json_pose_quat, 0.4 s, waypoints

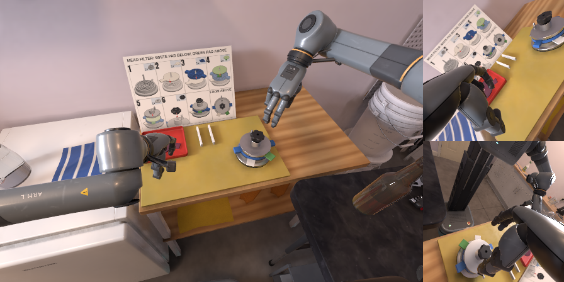R 552 -249 231, 0 0 -100, -68 73 0, 84, tips 16 -3 123, 28 97 125, 6 97 125, -13 40 66. L 455 98 153, 0 1 -100, -97 23 0, 28, tips 18 -16 107, 27 -76 109, 6 -44 75, -13 -40 66. Base. Head -5 50. Camera 127 -7 628, 64 -6 -77, -9 -100 0
{"right": {"position": [0.552, -0.249, 0.231], "rotation": [0.002, 0.365, -0.931, -0.001], "gripper": 0.084, "thumb": [0.016, -0.003, 0.123], "index": [0.028, 0.097, 0.125], "middle": [0.006, 0.097, 0.125], "ring": [-0.013, 0.040, 0.066]}, "left": {"position": [0.455, 0.098, 0.153], "rotation": [0.004, -0.619, 0.785, 0.003], "gripper": 0.028, "thumb": [0.018, -0.016, 0.107], "index": [0.027, -0.076, 0.109], "middle": [0.006, -0.044, 0.075], "ring": [-0.013, -0.040, 0.066]}, "base": [0.000, 0.000, 0.000], "head": [-0.088, 0.873]}

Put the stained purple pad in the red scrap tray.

{"done": true}
